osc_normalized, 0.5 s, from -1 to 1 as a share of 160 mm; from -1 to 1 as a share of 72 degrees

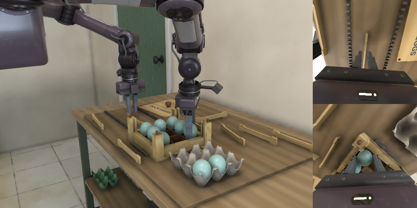R 535 -129 72, 7 7 -100, -74 -67 -10, 44. L 486 198 65, 0 0 -100, 100 -6 0, 16. Base. Camera -20 -838 416, 50 82 -28, 85 -52 -3

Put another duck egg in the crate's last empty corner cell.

[0.000, 0.005, -0.037, 0.000, -0.001, 0.003, -0.07, 0.000, 0.004, -0.001, 0.000, 0.000, 0.000, 0.71, 0.000, 0.000, 0.000]
